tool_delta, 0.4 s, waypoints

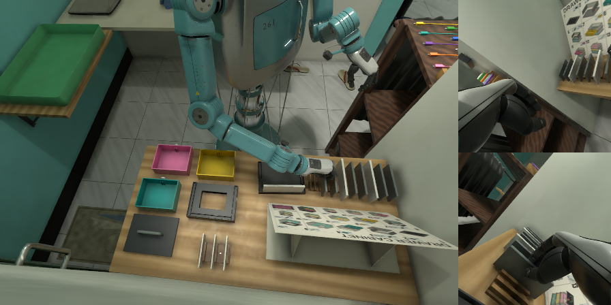R 296 813 340, 39 92 -4, 92 -39 -9, 7, tips 15 36 125, 21 59 125, 4 58 126. L 415 650 610, 10 99 -2, -80 9 59, 16, tips 15 -31 124, 21 -62 125, 4 -62 125. Base. Camera 878, -5 88 48, 100 6 0

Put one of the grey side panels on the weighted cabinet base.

R500492500520500500493t500504499i500497499m500497499 L500500500500500500501t500500500i500500499m500500500 B500500500
